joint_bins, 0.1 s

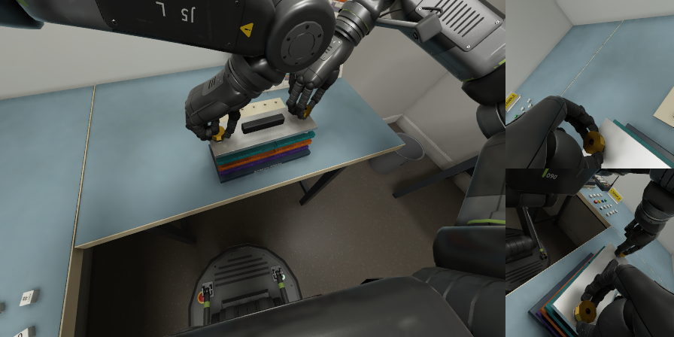R joints 112 54 -82 94 131 -91 -67, 461 -211 126, 0 0 -100, -39 92 -1, 23, tips 14 27 124, 24 65 125, 6 65 125, -9 40 63, -21 39 57. L joints 136 -2 -103 93 -67 112 -16, 423 -4 125, 0 1 -100, -22 -98 0, 23, tips 15 -28 124, 24 -66 125, 6 -64 125, -10 -40 62, -21 -39 56. Torso joints 143. Base. Camera 181 -18 398, 46 -13 -88, -20 -98 4

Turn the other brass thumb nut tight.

133 138 124 144 112 148 170 21 128 128 128 128 127 128 128 127 128 128 128 128 128 128 127 132 136 128 145 112 112 99 22 128 128 128 128 128 128 128 128 127 128 128 127 128 128 128 129 128 128 128
